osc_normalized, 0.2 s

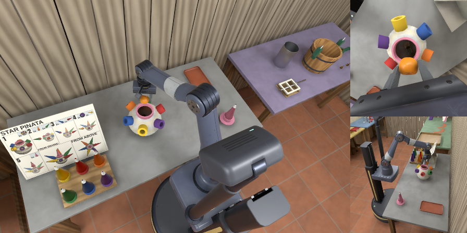R 541 147 251, 0 -1 -100, 44 90 -1, 48. Base. Camera -103 433 1275, 41 -32 -86, -45 -89 12

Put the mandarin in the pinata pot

[-0.005, -0.002, -0.015, 0.000, 0.000, 0.000, 0.30, 0.000, 0.000, 0.000]
